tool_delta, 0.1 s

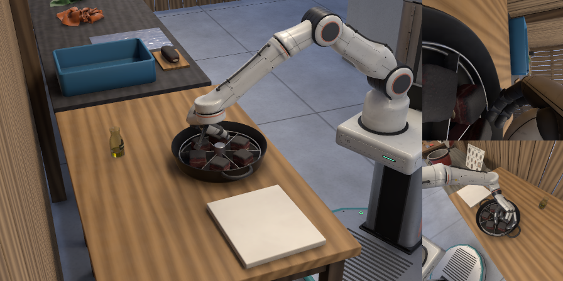R -5 983 1676, 48 72 49, -72 0 70, 61, tips 21 24 176, 34 107 178, 9 107 178, -14 58 93, -30 56 83. Camera 1042, -1 52 85, 100 2 0

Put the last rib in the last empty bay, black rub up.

R479503474500503500499t500501500i500501500m500500500r500500501l500499501
